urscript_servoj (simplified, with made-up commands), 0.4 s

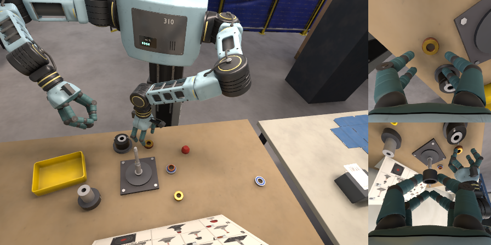R joints 96 73 -103 120 -69 49 52, 442 -156 1084, 17 62 -76, -97 26 0, 22, tips 18 -18 131, 19 20 131, -19 7 127, -19 -7 127. L joints 89 10 -118 107 -100 62 85, 327 -18 906, -1 -2 -100, 97 -26 0, 57, tips 18 36 131, 19 -37 131, -19 -35 131, -19 35 131. Torso joints 801. Base. Camera 814 144 1544, -69 0 -73, -12 99 11
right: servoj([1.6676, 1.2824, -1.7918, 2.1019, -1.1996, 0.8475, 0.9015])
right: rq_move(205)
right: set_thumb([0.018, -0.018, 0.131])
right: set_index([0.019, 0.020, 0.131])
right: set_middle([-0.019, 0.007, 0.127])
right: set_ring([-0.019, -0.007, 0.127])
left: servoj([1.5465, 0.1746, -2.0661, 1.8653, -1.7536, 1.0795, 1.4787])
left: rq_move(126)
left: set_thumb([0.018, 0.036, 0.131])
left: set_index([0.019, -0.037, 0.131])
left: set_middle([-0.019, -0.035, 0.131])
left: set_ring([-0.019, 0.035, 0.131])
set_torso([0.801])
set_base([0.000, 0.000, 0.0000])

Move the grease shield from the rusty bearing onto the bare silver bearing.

right: servoj([1.6672, 1.2837, -1.7916, 2.1018, -1.1983, 0.8471, 0.8992])
right: rq_move(240)
right: set_thumb([0.018, -0.009, 0.128])
right: set_index([0.019, 0.003, 0.125])
right: set_middle([-0.019, 0.005, 0.126])
right: set_ring([-0.019, -0.006, 0.126])
left: servoj([1.5495, 0.1537, -2.0648, 1.8551, -1.7468, 1.1014, 1.4873])
left: set_thumb([0.018, 0.037, 0.131])
set_base([0.000, 0.000, -0.0002])
